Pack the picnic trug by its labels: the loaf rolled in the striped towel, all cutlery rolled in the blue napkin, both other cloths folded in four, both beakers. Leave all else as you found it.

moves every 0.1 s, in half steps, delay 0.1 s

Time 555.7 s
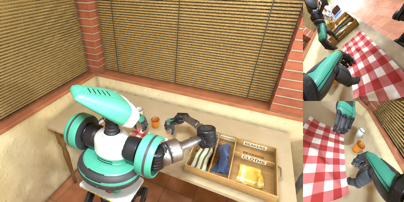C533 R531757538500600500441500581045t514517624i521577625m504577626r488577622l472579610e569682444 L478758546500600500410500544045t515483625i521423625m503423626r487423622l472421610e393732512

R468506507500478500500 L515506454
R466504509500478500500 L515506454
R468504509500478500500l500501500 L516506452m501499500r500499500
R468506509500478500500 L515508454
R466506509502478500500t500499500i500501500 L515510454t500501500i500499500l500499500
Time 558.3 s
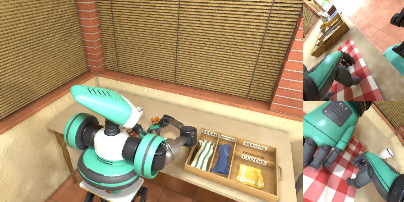C533 R503776546501600499410501544047t515516624i521578625m504578625r488578622l472581609e551700464 L489777517500600500410500544048t514484625i521422625m504422626r487421621l472420610e393742501

L498498500500500500500
hold
R500502500 L500502500
R500506500 L500506500
R500510500 L500510498
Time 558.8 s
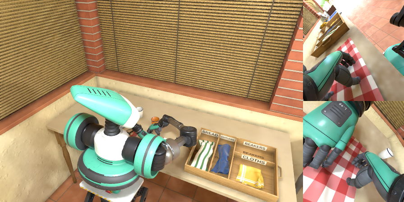C533 R503777546501600500410501544047t515516624i521578625m504578625r488578622l472581609e551700464 L489777517500600500410500544048t514484625i521422625m504422626r487421621l472420610e393742501

R500508500 L500510500
R500508498 L500510500
R500508498 Lt501500500
R502510500 Lm499499500
Rt500503500i500497500m500498501r500497500l500498500 Lt501497500i500503500m499503500r500503500l500501499
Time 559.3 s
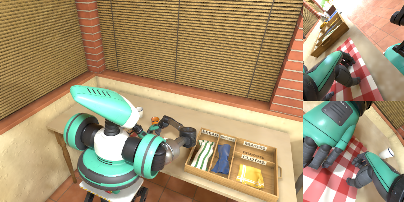C533 R503778546501600500410501544048t515515624i521578625m504578625r488578622l472581609e550701464 L489778517500600501410500544048t515485625i521422625m504422625r487421621l472420610e393742501

Rt500505500i500495500m500496501r500495500l500496500 Lt500495500i500505500m500505500r500505500l500503499
Rr500495500 Ll500504500
Rt500505500i500495500m500495500r500495500l500496500 Lt501495500i500505500m500505500r500505500l500506500
Ri500495500m500495500r500495500l500496500 Lt501495500i500505500m500505500r500505500l500506500
Rt500504500m500495500r500495500l500496500 Li500505500m500505500r500505500l500505500
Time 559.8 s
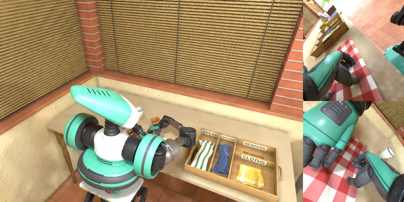C533 R503778546501600500410500544040t515518624i521573625m504573625r488572622l472576609e550701464 L489778517501600500410500544041t514483625i521427625m504427625r487428622l472426609e393742501

Rt500504500i500495500m500495500r500495500l500496500 Lt500494500i500505500m500505500r500505500l500505500
Rt500505500i500495500m500495500r500495500l500495500 Li500505500m500505500r500505500l500505500
Rt500505500i500495500m500495500r500495500l500495500 Lt500494500i500505500m500505500r500505500l500505500
Rt500506500i500495500m499495500r500495500l501495500 Lt501493500i500505500m500505500r500505500l500505500
Rt500506500i500494500m499495500r500495500l501494500 Lt501492500i500506500m500505500r500505500l500505500
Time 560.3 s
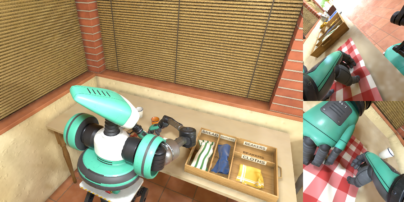C533 R503778546501600500410501544032t515520625i521569626m504566625r488564622l472569609e550701464 L489778517500600501410500544031t514479625i521433626m504434625r487436622l472434609e393742501

Rt500507500i500493500m500495500r500495500l500494500 L498508502t501492500i500506500m500505500r500505500l500505500
R502510498t500501499i500497499m500495500r500495500l500494500 Lt501491499i500506500m500506500r500505500l500505500
Rm500495500r500495500l500494500 Lt501491499i500506500m500506500r500505500l500505500
Rm500495500r500494500l500494500 Lt501492500i500506500m500506500r500505500l501505500
Rm500495500r500494500l500494500 L498510500t500494500i500506500m500506500r500505500l501505500
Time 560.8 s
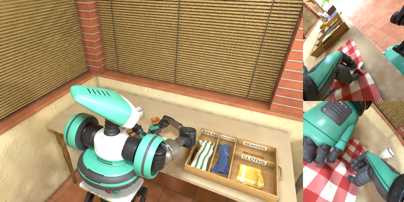C533 R503778546500600500410500544024t515523624i521566625m504559625r488557622l472560610e550701464 L489777517501600500410500544015t515471625i521441626m504441626r487442622l472441609e393742501

Ri500501500m500495500r500494500l500494500 Lt500494500i500507500m500506500r500505500l500505500
Rm500495500r500494500l500494500 Lt500492499i500507499m500506499r500506500l500505500
R502510498m500495500l500494500 Lt500491499i500508498m500506499r500506500l500505500
Rt500500501m500495500 L498508502t501493498i500504499m500502499l500504500
Rm500497500 Lt501489497i500505499m500503499
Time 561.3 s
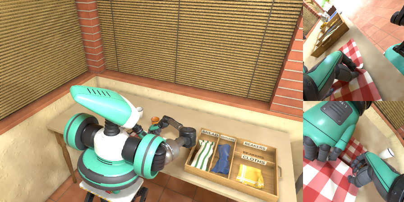C533 R503778546500600500410500544021t515523624i521565625m504553625r487548622l472551610e550701464 L489777517501600501410500544004t514467626i521450626m504447626r487450622l472448609e393742501

Rt500506500i500499500m500499499r500506500l501506499 L498510502t501487496i500506498m500504498
R504512499t501511499i500496500m500498499r500505500l501506500
Rm500497499r500503500l500504500
R502510498t501509498i500496499 Lm501503499
Rt500507498i500496499m500496499r500498500l500498500
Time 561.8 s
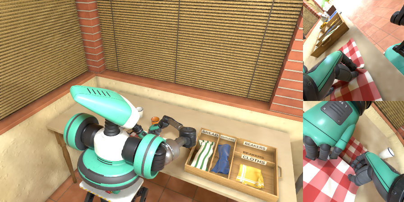C533 R503778546501600500410501544013t516529624i521563625m504550625r487552622l473554609e550701464 L489777517501600501410500544001t514466625i521450625m503449625r487452622l472451609e393742501

Rt500506499l500498500
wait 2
Rt499506499m501496499r500499500l500499500
R502506498 L498506500
R500498498i500499500 L500498500
R500488500l500499500 L500488500
R500478500t499506498i500498500m501495498r500499500 L502476498
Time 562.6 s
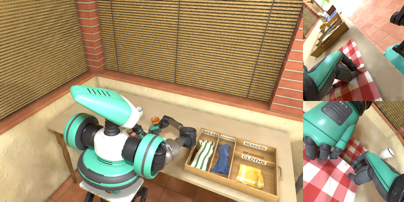C533 R503778546501600500410501544008t517532624i521559624m504550626r487550622l472551609e551701464 L489777517500600500410500544000t514465625i521451625m504449625r487452622l472451609e393742501

R498466500t499505499l500499500 L502468498
R498460500m500497499 L502462498
R498460502r500499500 L502460498500500502500
R498460502500500502500t499503499i500499500l500499500 L502460498
R500460500r500498500e506476499 L502460498
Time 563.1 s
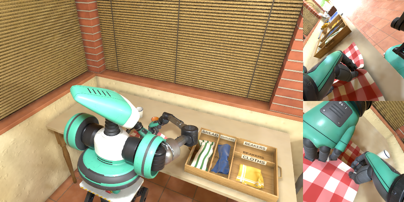C533 R503770546501600500410501544001t516536623i521557624m504547625r487549622l472550609e553697463 L490769517500600500410500544000t514465625i521451625m504449625r487453622l472451609e394740503

R500460500t499503499 L502460498498500500500
R500458500 L503460496
R501462496 L502462498
R502460498 L504460499
R504460499 L504460499
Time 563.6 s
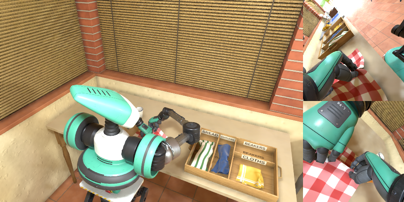C533 R503758546500600500410500544000t516536623i521556624m504547625r487547622l472550609e555691462 L490758516500600499410500544000t514465625i521451625m504449625r487453622l472451609e397737507

R504458499 L504460499
R505460497 L504460499
R503460496e507476497 L505460497
R502460498 L505460497
R502460498 L504460499
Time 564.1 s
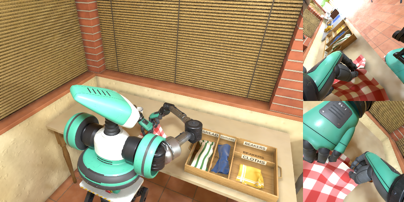C533 R504749546500600500410500544000t516536623i521556624m504547625r487547622l472550609e557687461 L492748516500600499410500544000t514465625i521451625m504449625r487453622l472451609e400735509

R502460498 L504460499
R503460496 L502460498
R503458496 L503460496
R502458498 L505460497
R504460499e500476500 L504460499
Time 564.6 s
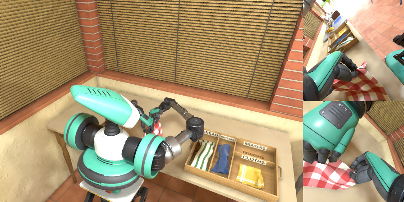C533 R505737545500600500410500544000t516536623i521556624m504547625r487547622l472550609e558681460 L493737516500600499410500544000t514465625i521451625m504449625r487453622l472451609e405732514

R504460499 L504460499
R504460499 L504460499
R503460496 L503462496
R502460498 L502460498
R502460498 L504460499
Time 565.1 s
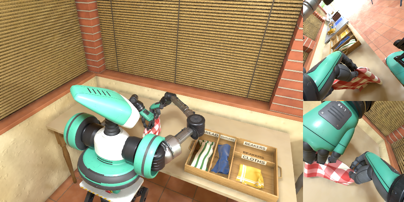C533 R506727545500600500410500544000t516536623i521556624m504547625r487547622l472550609e558676459 L494727515500600499410500544000t514465625i521451625m504449625r487453622l472451609e409727517

R502464498 L504462499
R502468498 L504468499e510476516
R502470498 L502474498e501474518
R502476498 L500478498e500478514
R500484498 L500482498
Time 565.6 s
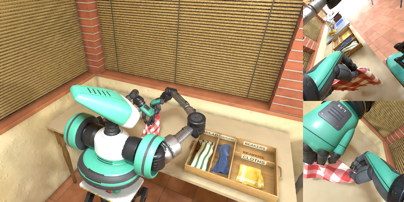C533 R507718545500600500410500544000t516536623i521556624m504547625r487547622l472550609e558673458 L495718515499600500410500544000t514465625i521451625m504449625r487453622l472451609e411722521

R500490498
L502496500
R500498500 L500498500
hold
hold
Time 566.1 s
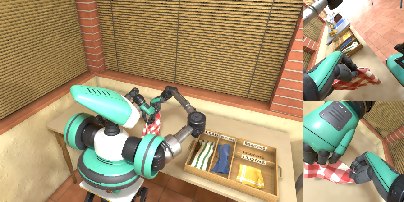C533 R507717544500600500410500544000t516536623i521556624m504547625r487547622l472550609e558673458 L495717515499600499410500544000t514465625i521451625m504449625r487453622l472451609e412721521

hold
hold
hold
hold
hold
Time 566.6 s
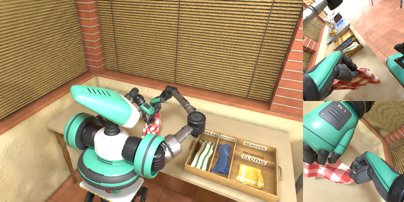C533 R507717544500600500410500544000t516536623i521556624m504547625r487547622l472550609e558673458 L495717515500600499410500544000t514465625i521451625m504449625r487453622l472451609e412721521

hold
hold
hold
hold
hold
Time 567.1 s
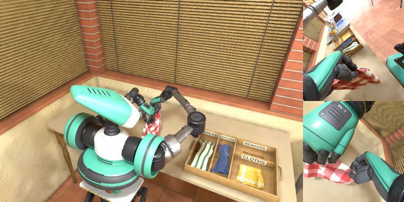C533 R507717544500600500410500544000t516536623i521556624m504547625r487547622l472550609e558673458 L495717515500600499410500544000t514465625i521451625m504449625r487453622l472451609e412721521

hold
hold
hold
hold
hold
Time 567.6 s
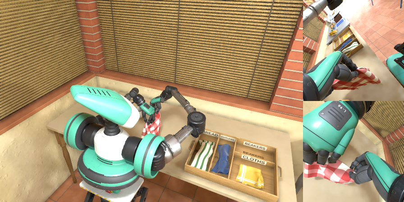C533 R507717544500600500410500544000t516536623i521556624m504547625r487547622l472550609e558673458 L495717515500600499410500544000t514465625i521451625m504449625r487453622l472451609e412721521

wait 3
R502480498 L500480500
R503462496 L498462498e503470517
R505452497 L496454497502500500500e498458524
R505454497e496476497 L496454497e501462520
R502452498e496476497 L496454497e508470513
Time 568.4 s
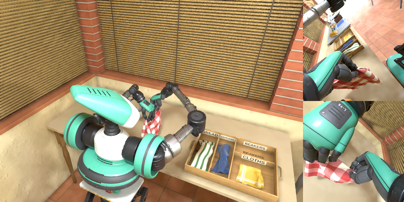C533 R508710544500600500410500544000t516536623i521556624m504547625r487547622l472550609e558670458 L494709515499600500410499544000t514465625i521451625m504449625r487453622l472451609e412716524

R502456498500498500500e496480499 L498456498e504468513
R502472498 L498472500e498476510
R502490498500500500500
hold
hold
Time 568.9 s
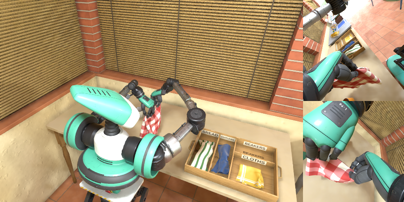C533 R508702544500600500410500544000t516537623i521556624m504547625r487547622l472550609e557666458 L494702515499600500410499544000t514465625i521451625m504449625r487453622l472451609e413709527

hold
hold
hold
hold
B500497500
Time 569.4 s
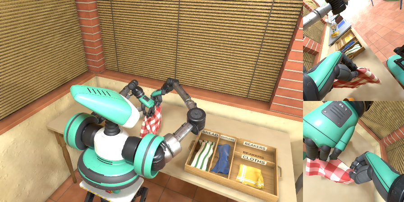C533 R508702544500600500410500544000t516537623i521556624m504547625r487547622l472550609e557666458 L494702515499600500410499544000t514465625i521451625m504449625r487453622l472451609e413709527

B500491500
B500483500
B500476500
B500470500
B499464500
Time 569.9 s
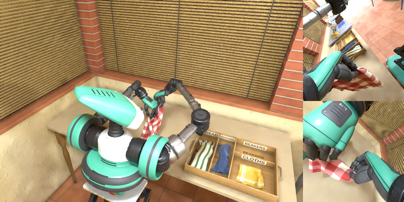C533 R517702540500600500410500544000t516537623i521556624m504547625r487547622l472550609e566666453 L503702511500600500410500544000t514465625i521451625m504449625r487453622l472451609e421709522

B499459499
B500453499
B500448500
B500444500
B500441499
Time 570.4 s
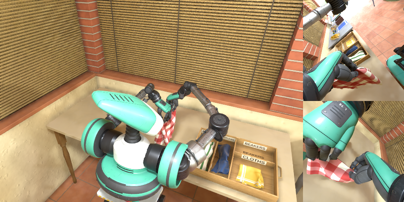C533 R536702530500600500410500544000t516537623i521556624m504547625r487547622l472550609e583666445 L522702501500600500410500544000t514465625i521451625m504449625r487453622l472451609e439709514

B500438499
B499436500
B499434500
B500434500
B500434500
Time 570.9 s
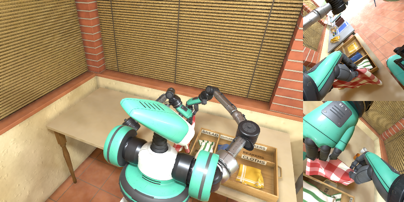C533 R570702513500600500410500544000t516537623i521556624m504547625r487547622l472550609e619666427 L555702484499600500410499544000t514465625i521451625m504449625r487453622l472451609e474709496

B500435499
B499437499
B500440500
B500443500
B500447499
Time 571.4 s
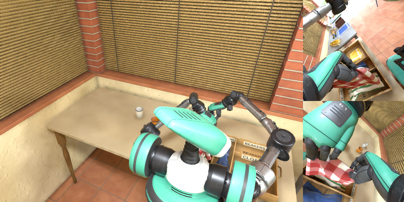C533 R596702500500600500410500544000t516537623i521556624m504547625r487547622l472550609e642666415 L582702471499600500410499544000t514465625i521451625m504449625r487453622l472451609e498709485

B499451499
B500456500
B500462500
B500468500
B499474500
